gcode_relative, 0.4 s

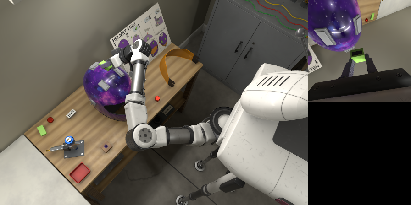R 827 -4 1158, 69 28 -67, -1 92 39, 31. Base. Camera 341 464 2083, 19 -41 -89, -85 -52 5

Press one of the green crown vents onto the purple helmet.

G91 G1 X-31.9 Y-60.5 Z-38.9 A6.3 B-0.9 C-5.8 S0.0
